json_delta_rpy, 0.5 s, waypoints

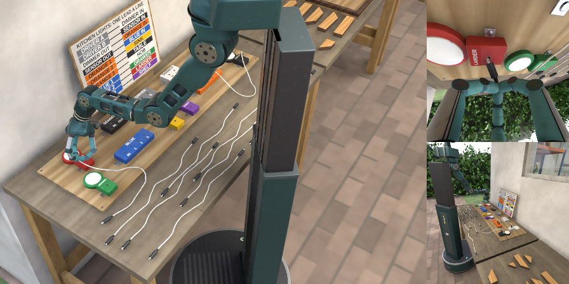R 537 -119 74, 15 58 -80, -51 74 44, 0, tips 0 -6 137, 6 4 138, -7 4 138. Base. Camera 185 1076 1346, -7 -70 -71, -100 9 1

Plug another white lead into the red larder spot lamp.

{"arm": {"position": {"x": 0.4, "y": -0.2, "z": -4.2}, "rotation": {"roll": -5.3, "pitch": 1.2, "yaw": -0.1}, "grip": 0.05, "thumb": {"thumb_x": 0.0, "thumb_y": 14.0, "thumb_z": -12.0}, "index": {"index_x": -20.0, "index_y": -11.0, "index_z": -19.0}, "middle": {"middle_x": 19.0, "middle_y": -11.0, "middle_z": -19.0}}, "base": {"forward": -0.2, "left": 0.0, "turn_left": 0.0}}
